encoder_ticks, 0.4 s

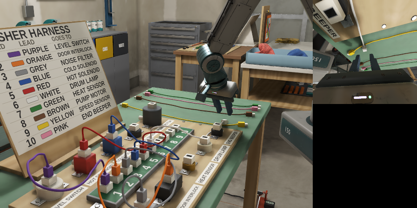R joints -15 30 -34 130 -18 41 132, 346 -175 56, -36 -38 -85, 73 -68 0, 29. Torso joints 524. Base. Camera 672 871 417, -9 -95 -30, -100 9 0
1876,2388,1665,3528,1840,2509,3546,29,524,0,0,2048

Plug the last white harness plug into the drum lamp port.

1863,2459,1672,3518,1840,2484,3575,29,524,0,0,2048
